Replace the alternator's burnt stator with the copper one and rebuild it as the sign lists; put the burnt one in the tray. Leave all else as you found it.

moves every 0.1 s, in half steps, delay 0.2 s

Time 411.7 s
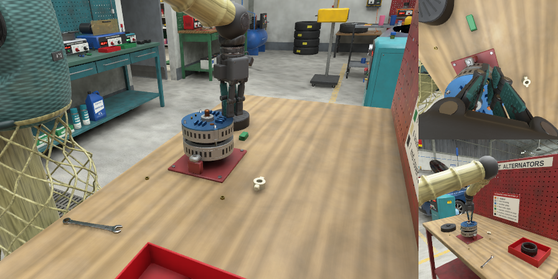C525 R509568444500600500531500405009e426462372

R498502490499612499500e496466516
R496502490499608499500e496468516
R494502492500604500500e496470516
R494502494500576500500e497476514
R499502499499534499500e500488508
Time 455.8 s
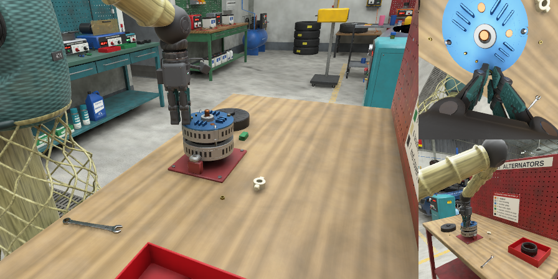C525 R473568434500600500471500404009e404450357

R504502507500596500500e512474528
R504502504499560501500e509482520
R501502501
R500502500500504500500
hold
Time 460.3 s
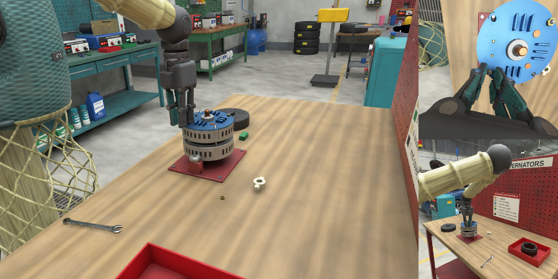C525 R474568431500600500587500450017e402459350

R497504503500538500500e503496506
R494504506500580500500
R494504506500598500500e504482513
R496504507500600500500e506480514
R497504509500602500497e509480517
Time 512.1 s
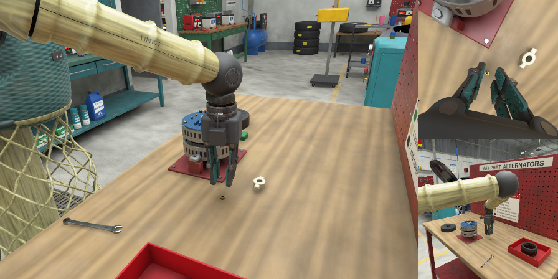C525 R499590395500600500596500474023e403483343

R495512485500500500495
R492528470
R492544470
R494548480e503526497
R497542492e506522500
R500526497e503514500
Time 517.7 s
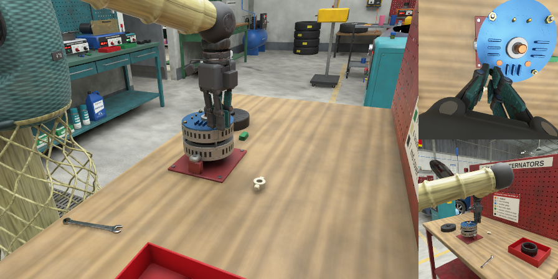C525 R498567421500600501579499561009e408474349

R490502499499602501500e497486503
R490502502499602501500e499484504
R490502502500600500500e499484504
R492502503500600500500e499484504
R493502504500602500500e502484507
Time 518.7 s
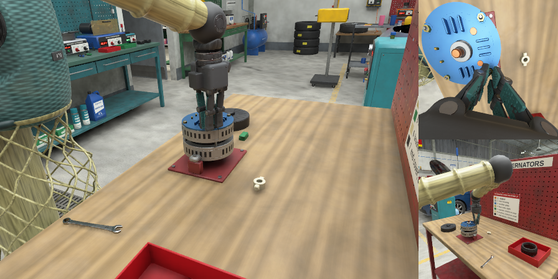C525 R493567421500600500559500420009e406468350

R506502497500458500508
R508504494500416500500e501516496
R510504496499400501500e503522494
R508500497499398501500e503520494
R508498500500400500500e501514496
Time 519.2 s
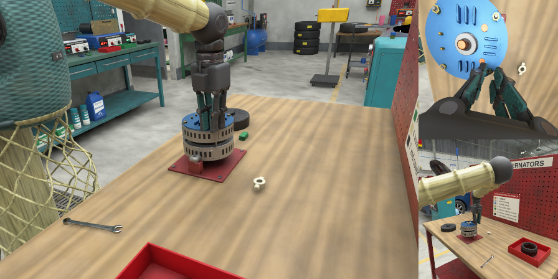C525 R495568420500600500590500456017e407470349

R507500501500400500500
R509498503500400500500e504514499
R509498506500400500500e504514499
R509500506500398500500e506514500
R507500507500398500500e506514500
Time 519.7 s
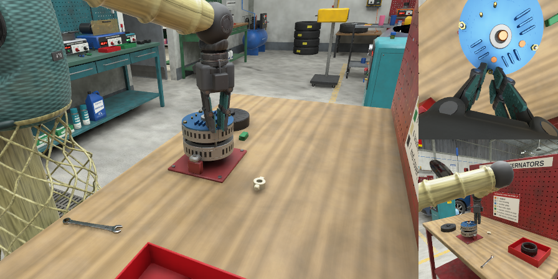C525 R497568420500600500588500547017e408474349

R506500508500402500500e506514500
R502500507500436500500e503506500
R500500503500480500489
R499498499500534500500
R496498496500578500500e494494497
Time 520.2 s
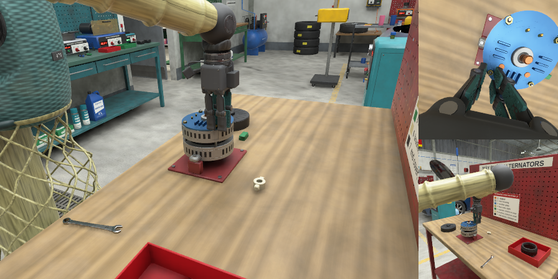C525 R498568422500600500541500591017e409476349

R493498493499598499500
R491498494499602499500
R490498496500602500500e491486497
R490498496500602500500e491490497
R490498499500600500500e494488500
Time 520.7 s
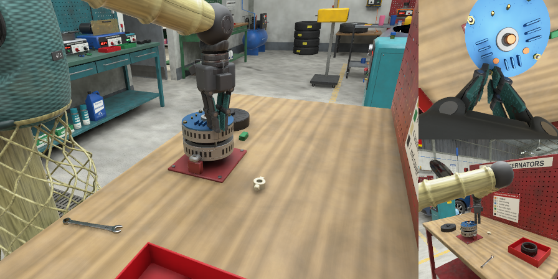C525 R497568420500600500596500529009e407473349

R490498502500600500500e497486503
R492498503500598500500e499484504
R492498503500600500500e500484506
R493498504500598500500e502484507
R496498504500568500500e500486506
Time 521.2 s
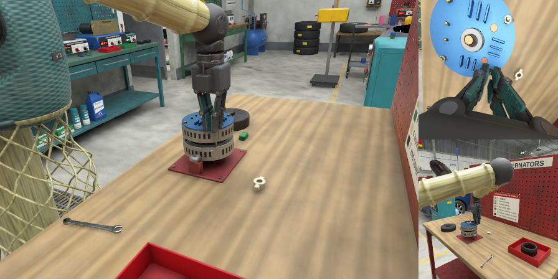C525 R494568421500600500586500448009e406470349

R499498501500524500508
R503498497499472501500
R506498494499426501500e500514494
R507498496500404500500e500522492
R507500496500400500500e500516494
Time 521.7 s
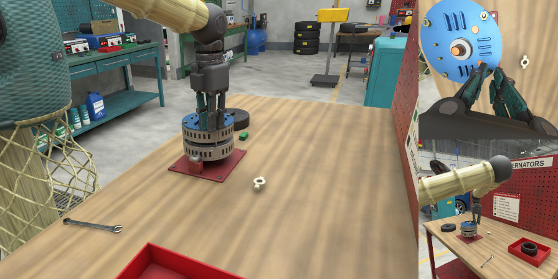C525 R494568421500600500578500437017e407469350

R508500500500400500500e503514497
R509500503500400500500
R509498503500400500500e504514499
R510498504500398500500e506516500
R509502506500398500500e506516500
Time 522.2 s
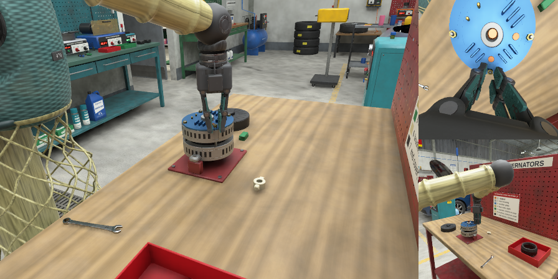C525 R496568420500600500597500525017e407473349

R507500507500398500500e507514501
R506498508500400500500e507512501
R503498508500428500500e504508501
R500500503500470500489
R499500499500524500500
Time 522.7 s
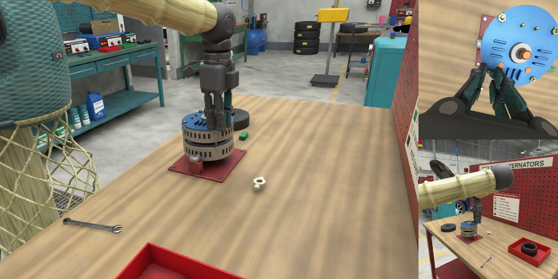C525 R498568422500600500543500590017e409476349

R497498494499570499500e496490499
R493498493499596499500
R491498494500602500500e491486497
R490498496500604500500e493488499
R489498497500602500504e493488499
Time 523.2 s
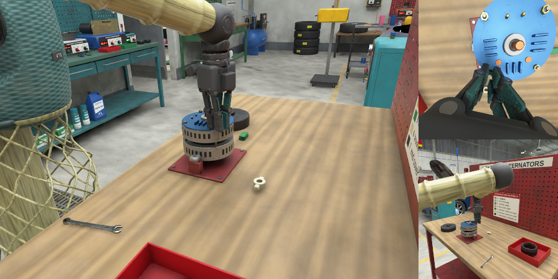C525 R497568421500600500581500558009e408475349

R490498499500600500500e494486500
R490498502500600500500e497486503
R492498503500600500500e499486504
R492498503500600500500e500484506
R492498506500600500500e502484507
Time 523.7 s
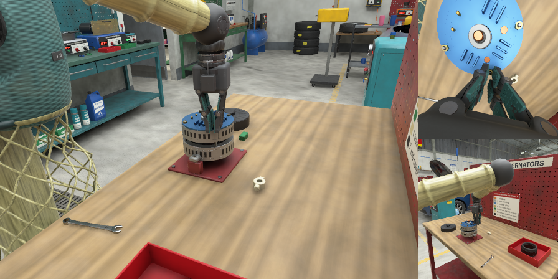C525 R495568420501600500591499460009e406471349

R496498504500574500500e503490506
R499498501500534500500
hold
hold
R503498497500458500510
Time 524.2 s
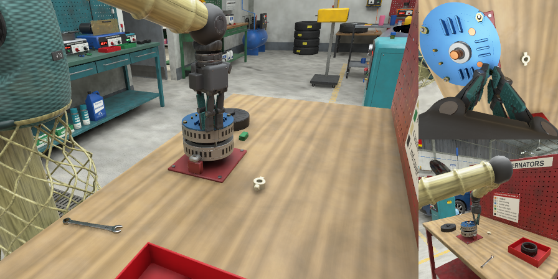C525 R493568421500600500559500419009e407468350

R506498494500416500508e499510496
R507498496500400500500e500518494
R508500497500400500500e503522494
R508500500500402500500e503514497
R507500501500400500500e506514500
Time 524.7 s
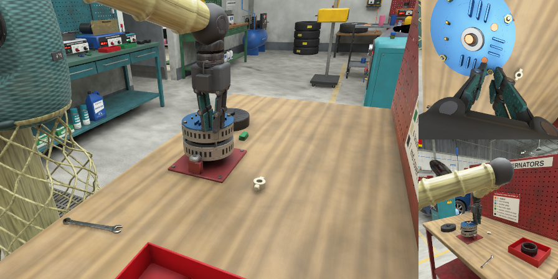C525 R495568420500600500596500473017e406471349

R510498504500398500500
R510500504500398500500e507514501
R509500506500398500500e507516501
R507500507500398500500e506514500
R506500508499404499500e507512501
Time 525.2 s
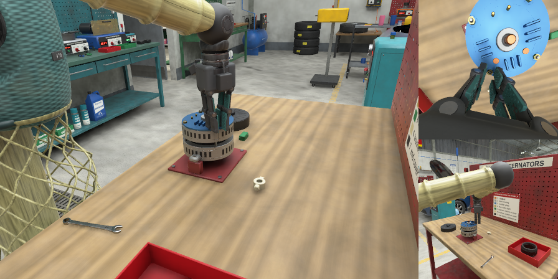C525 R497568421500600501583500555017e408474349

R502500507499436499500
R500500503500480500489
R497498497500534500500
R494498494500578500500e496494499
R491498494500598500500e491490497
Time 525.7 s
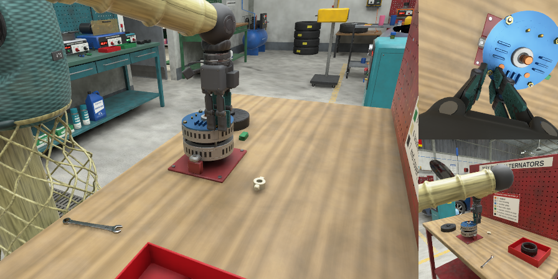C525 R498568422500600500544500590011e409476349

R491498494500604500500e493488499
R490498496500604500500e493486499
R490498499500600500500e494486500
R489498500500600500500e496484501
R490498502500600500500e497484503
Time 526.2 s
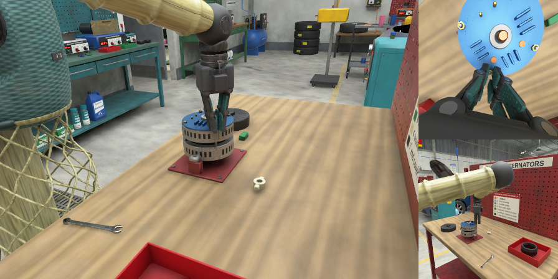C525 R496568420500600501598499520009e407474349

R490498504500600500500e499484504
R490498504500600500500e500486506
R492498506500598500500e502484507
R494498506500566500500e500486506
R497498503500524500508e500494503
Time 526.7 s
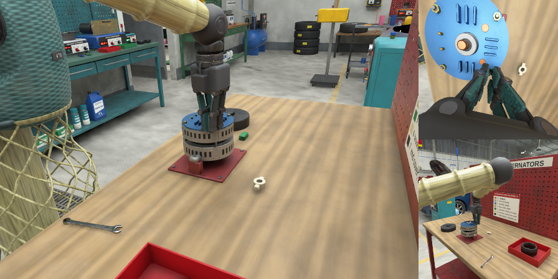C525 R494568421500600500568500426009e406469350

R501498499500472500500
R504498496499426499500e500514494
R507500496499404499500
R508500497499400501500e501516496
R510500498499402501500e503516497
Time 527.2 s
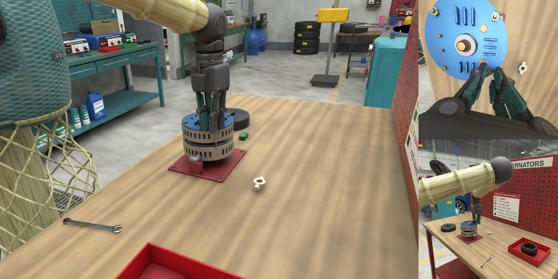C525 R494568421501600500588499453017e406470349

R508500500500400500500e503516497
R510500501500400500500e504514499
R509500503500398500500e506514500
R509500506500396500500e506514500
R507500507500396500500e507514501
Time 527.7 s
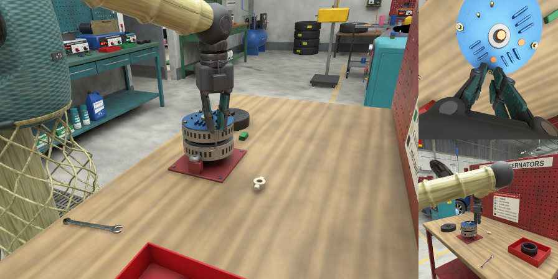C525 R497568420500600500594500534017e407473349

R506500508500400500500e507512501
R503500508500430500500e504506501
R501500504499472499489e501500501
R497500500499524499500
R494498494500570500500e494494497
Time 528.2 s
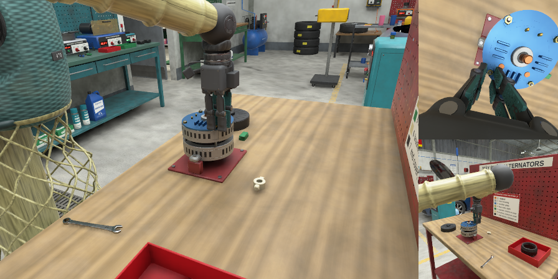C525 R498568422500600500541500591016e409476349

R493498493500596500500e493494496
R491498494500604500500e491488497
R490498496500604500500e493486499
R489498497500602500500e494486500
R489498500500600500500e494486500
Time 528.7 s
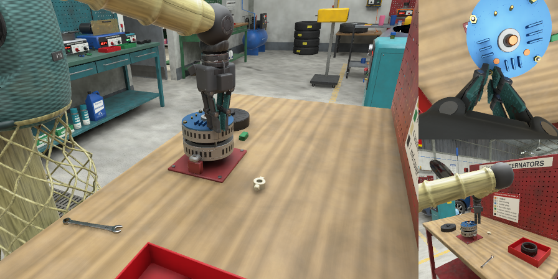C525 R497568420500600500595499533009e407474349

R490498502500600500504e497486503
R489498503500600500500e499484504
R490498504500600500500e500484506
R492498506500600500500e502484507
R494498506500574500500e500486506
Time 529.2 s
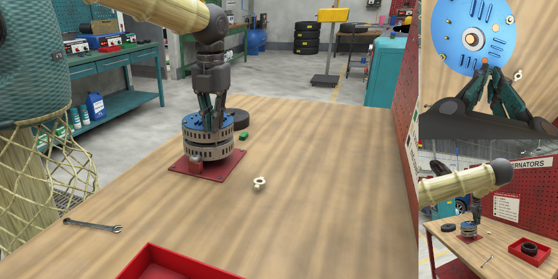C525 R494568421501600500587499451009e406471349

R497498503500534500500e500494503
hold
hold
R503498497500458500510
R506498494500416500508e500514494
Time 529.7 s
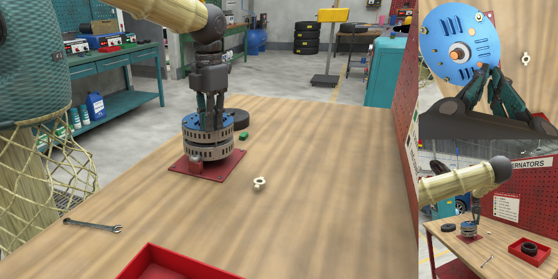C525 R493568421500600500559500419009e407468350

R507500496499400501500e501520493
R507502498499400501500e503520494
R508500500500400500500
R508500500500402500500e504516499
R510500501500400500500
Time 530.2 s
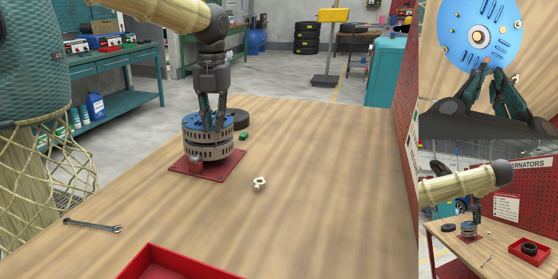C525 R495568420500600500598500483017e407472349

R510500504500398500500e507514501
R509500506500396500500e507514501
R506500508500396500500e507514501
R504500510500404500500e506508503
R502500507500438500500e504508501
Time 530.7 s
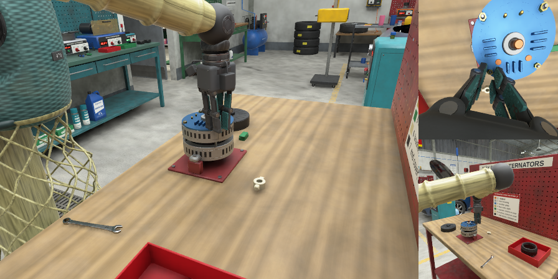C525 R498568421500600500571500570017e408475349

R500500503500482500489
R497500497500534500500
R496500493500576500500e496492499
R493500493499598499500e493488499
R491500494499606499500e493486499
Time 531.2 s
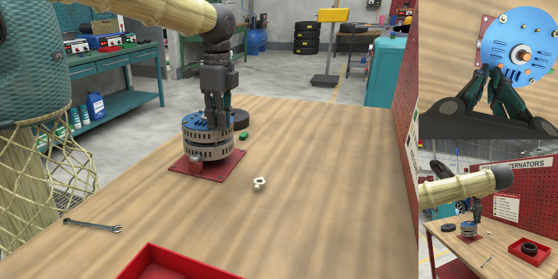C525 R498568421500600501564499577009e408476349

R490500496500606500500e494486500
R490500496500602500500e494486500
R490500499499600501500e496486501
R489500500499600501500e497486503
R490500502500600500500e497484503
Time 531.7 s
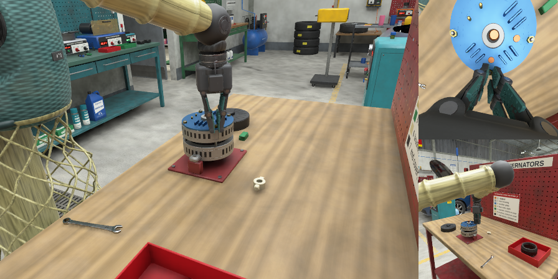C525 R495568420501600500600499492009e407472349

R490500504500600500500e499484504
R490500504500598500500e500484506
R493500504500568500500e501492504
R496500501500526500510e500494503
R500500497499472501508
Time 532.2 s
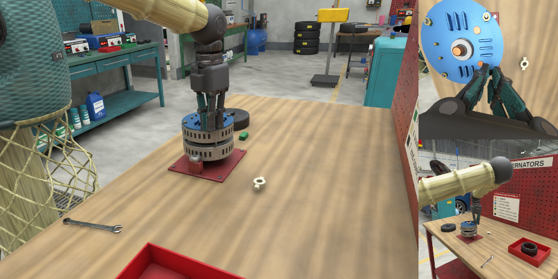C525 R494568422501600500561499421009e406469350

R504500496499428501500e500514494
R507500496501406501500
R507502496501400501500e500516494
R508500497500398500500e503516497
R510500501499400499500e504516499
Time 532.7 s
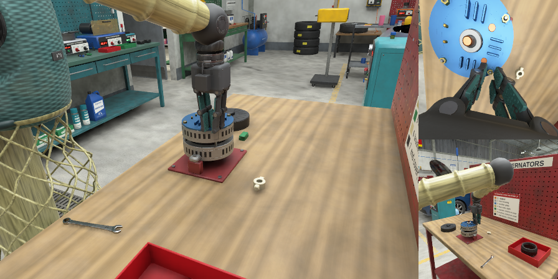C525 R494568420500600500592500461017e406470349

R510500504499400499500e506514500
R510500504500398500500e507514501
R509500506500396500500e507514501
R507500507500398500500e507512501
R506500508500400500500e507512501
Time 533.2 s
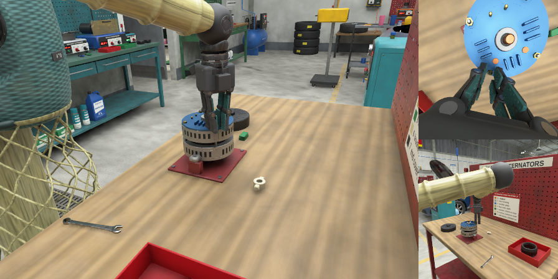C525 R497568421500600501585500552017e408474349

R504500507500428500500
R500500503499472499489
R497500500499524499500
R496500496500570500500e496494499
R493500493500594500500
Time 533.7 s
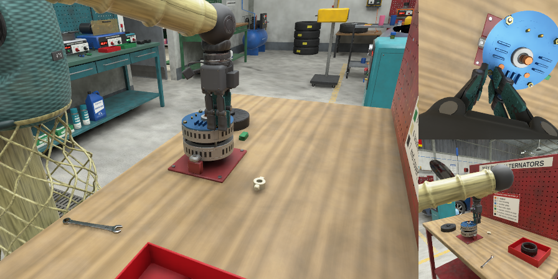C525 R498568422500600500548500588009e409476349

R491500494500602500500e493488499
R490500496500604500500e493488499
R489500497500602500500e493488499
R490500499500600500500e496486501
R490500502499598501500e499488501
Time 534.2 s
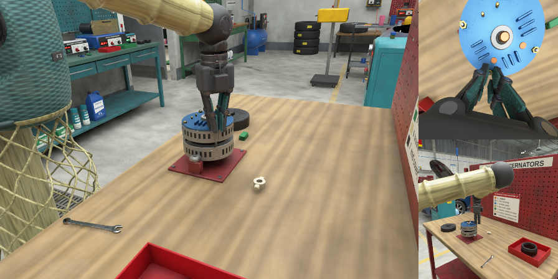C525 R496568420501600501597499523009e407474349

R489500503499600501500e500488503
R490500504500600500500e499484504
R492500506500600500500e499480507
R493500504500574500500e500488506
R496500501500534500500
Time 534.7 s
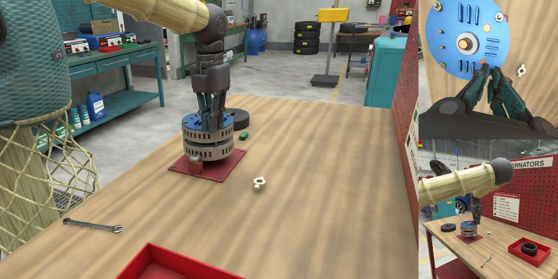C525 R494568421501600500577500436009e406470349

hold
hold
R500500497499458501510
R504500496499416501508e501514496
R507502496500400500500
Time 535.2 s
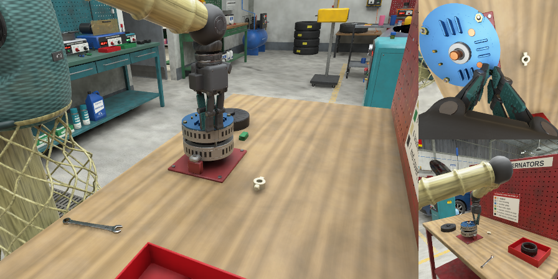C525 R494568421501600500561500421010e406468350

R508502494500400500500e500516494
R508502497499400501500e504520496
R510502501499400501500e506518497
R511502503500398500500e506514500
R510502504500398500500e506514500
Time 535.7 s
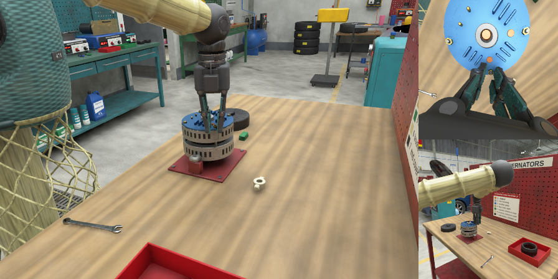C525 R495568420500600500600500501017e407472349

R507502507500396500500e507514501
R506502508500396500500e506508503
R504502510500404500500e506508503
R503502508500438500500e506506503
R500502503500480500489e503506500
